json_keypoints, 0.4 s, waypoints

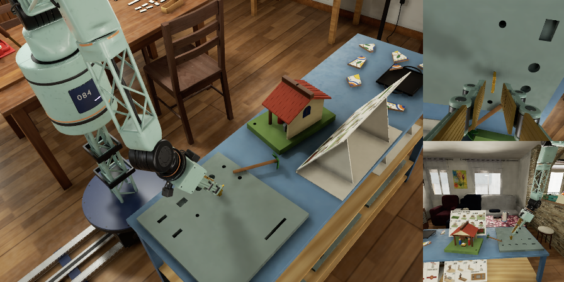R 761 57 108, 0 49 -87, -100 1 0, 29. Camera 1349 -370 1064, -55 43 -72, 70 71 -11
{"arm": {"points": [760.1, -0.9, 213.1, 785.4, 57.2, 108.3, 735.9, 57.8, 108.3]}}

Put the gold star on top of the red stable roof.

{"arm": {"points": [760.4, 27.4, 164.7, 785.6, 84.8, 59.4, 736.1, 85.4, 59.5]}}
